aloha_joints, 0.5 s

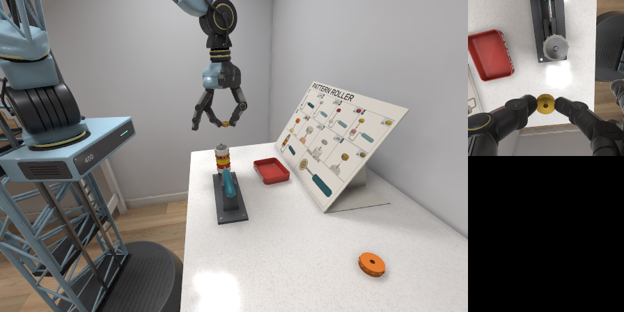R joints 39 21 55 120 -22 50 -153, 577 72 191, 0 0 -100, -100 -4 0, 21, tips 0 -24 176, 30 94 176, 0 21 178, -30 98 175. Torso joints 545. Base. Camera 649 -580 404, -7 88 -47, 100 5 -6
[0.676, 0.363, 0.955, 2.092, -0.382, 0.873, -2.677, 0.14, 0.000, -0.024, 0.176, 0.030, 0.094, 0.176, 0.000, 0.021, 0.178, -0.030, 0.098, 0.175, 0.545, 0.000, 0.000, 0.000]

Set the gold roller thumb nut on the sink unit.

[0.378, 0.493, 0.778, 2.089, -0.503, 0.752, -2.209, 0.04, 0.000, -0.012, 0.172, 0.030, 0.094, 0.176, 0.000, 0.002, 0.171, -0.030, 0.098, 0.176, 0.545, 0.000, 0.000, 0.000]
